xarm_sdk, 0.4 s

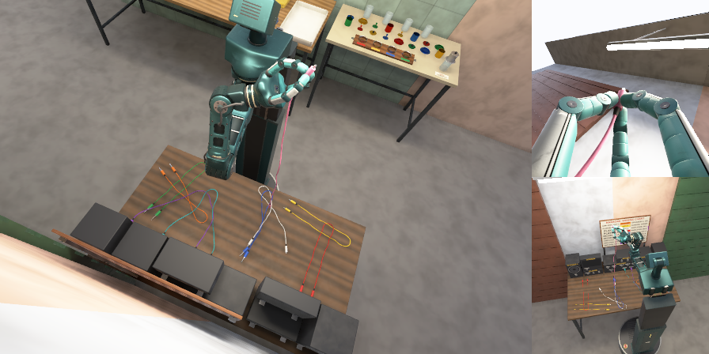R 329 233 951, 4 63 78, 65 -61 46, 6, tips 0 -12 151, 8 5 150, -11 6 151. Base. Camera 831 304 1374, -47 -10 -88, -39 91 11
arm.set_servo_cartesian([329.5, 233.0, 950.6, 30.5, -25.8, -147.4])
arm.set_gripper_position(35)
arm.move_thumb(0.0, -12.2, 151.4)
arm.move_index(8.1, 4.6, 150.0)
arm.move_middle(-10.8, 6.3, 151.2)
base.move(0.0, 0.0, 0.0)

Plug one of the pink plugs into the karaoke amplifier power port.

arm.set_servo_cartesian([329.4, 232.9, 950.7, 30.5, -25.8, -147.4])
arm.set_gripper_position(0)
arm.move_thumb(-1.0, 2.8, 142.5)
arm.move_index(-3.0, -4.4, 142.0)
arm.move_middle(5.1, -9.7, 138.2)
